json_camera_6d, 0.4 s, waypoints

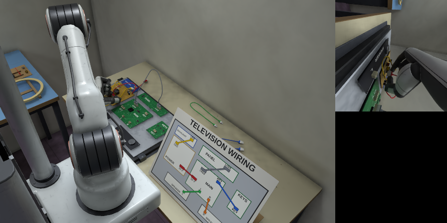R -251 -82 1438, 62 -4 78, -67 -55 50, 8, tips 24 45 155, 25 84 158, 9 64 89, -14 61 79, -32 60 72. Base. Camera 967, 0 -74 -67
{"arm": {"position": [-0.251, -0.082, 1.438], "rotation": [-0.412, 0.835, 0.364, -0.668, -0.549, 0.503], "gripper": 0.008, "thumb": [0.024, 0.045, 0.155], "index": [0.025, 0.084, 0.158], "middle": [0.009, 0.064, 0.089], "ring": [-0.014, 0.061, 0.079], "little": [-0.032, 0.060, 0.072]}, "base": [0.000, 0.000, 0.000]}

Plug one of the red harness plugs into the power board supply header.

{"arm": {"position": [-0.251, -0.079, 1.440], "rotation": [-0.412, 0.833, 0.368, -0.670, -0.551, 0.497], "gripper": 0.000, "thumb": [0.025, 0.054, 0.152], "index": [0.027, 0.075, 0.154], "middle": [0.009, 0.064, 0.089], "ring": [-0.014, 0.062, 0.079], "little": [-0.031, 0.060, 0.072]}, "base": [0.000, 0.000, 0.001]}
